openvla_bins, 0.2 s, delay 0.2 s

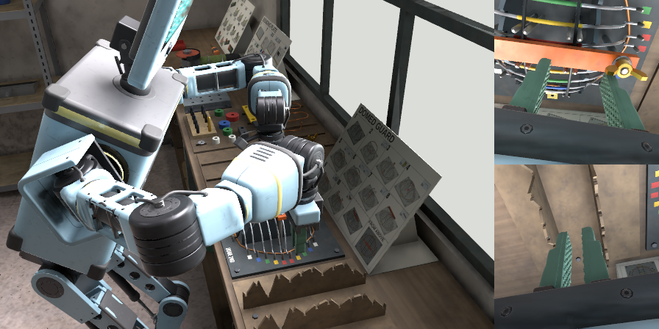R 106 164 1015, 4 85 52, -23 -50 84, 13. L 64 41 1336, 3 85 52, -14 -51 85, 53. Base. Camera 868, -4 -85 -52

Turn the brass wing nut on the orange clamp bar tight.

128 128 128 128 128 128 30 119 123 137 128 116 121 122 128 128 128
